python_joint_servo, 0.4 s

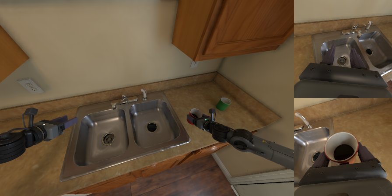R joints 66 86 -95 118 -3 -31 -88, 545 -419 1041, 85 0 -53, 0 -100 0, 81. L joints 38 71 -24 118 -55 -17 -85, 573 319 1191, 76 -31 -57, -38 -92 0, 47. Torso joints 578. Base. Head -11 47. Camera 238 -16 1632, 67 -14 -73, -20 -98 0
right.servo_j([1.153, 1.500, -1.665, 2.052, -0.058, -0.549, -1.537])
right.gripper.move(0.081)
left.servo_j([0.655, 1.241, -0.418, 2.060, -0.960, -0.295, -1.491])
left.gripper.move(0.047)
torso.move(0.578)
base.move(0.000, 0.000, 0.000)
head.move(-0.200, 0.819)

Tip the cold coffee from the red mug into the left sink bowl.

right.servo_j([1.253, 1.298, -1.748, 2.089, -0.085, -0.682, -1.520])
right.gripper.move(0.071)
left.servo_j([0.652, 1.241, -0.418, 2.060, -0.956, -0.295, -1.493])
torso.move(0.579)
head.move(-0.199, 0.819)
